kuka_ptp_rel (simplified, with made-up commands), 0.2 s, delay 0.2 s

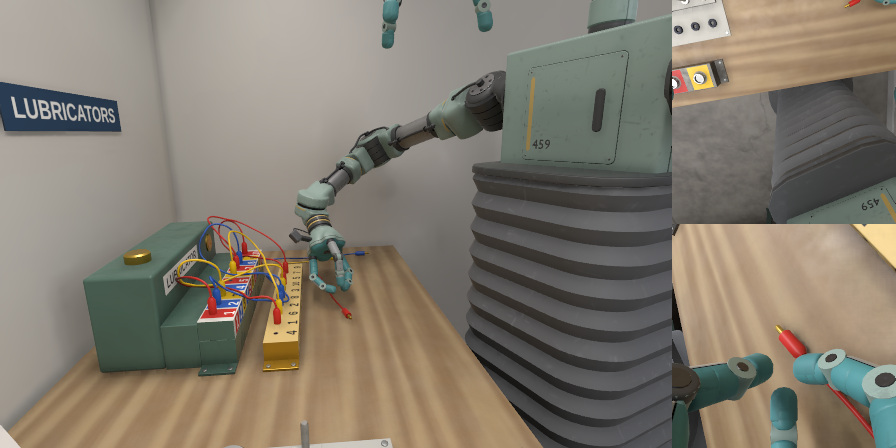R joints 42 71 -71 95 145 -61 104, 394 -291 54, 4 77 -64, -4 -64 -77, 16, tips 0 -17 144, 14 8 144, -13 8 144. L joints 130 9 -85 84 -98 129 -54, 382 -22 519, 0 0 -100, 0 -100 0, 142, tips 0 82 147, 71 -41 147, -71 -41 147. Torso joints 473. Base. Camera 713 440 384, -39 -89 -23, -91 40 -3

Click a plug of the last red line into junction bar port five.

R: PTP_REL {A1 -0.96, A2 -1.64, A3 -0.18, A4 -1.27, A5 -0.95, A6 1.25, A7 -0.73}
R: GRIP(19.4)
R: SET_thumb({thumb_x 0.0, thumb_y -11.9, thumb_z 6.0})
R: SET_index({index_x 14.8, index_y 8.5, index_z 8.5})
R: SET_middle({middle_x -15.0, middle_y 8.7, middle_z 8.5})
L: PTP_REL {A1 0.01, A2 -0.06, A3 0.00, A4 -0.04, A5 0.00, A6 0.00, A7 0.01}
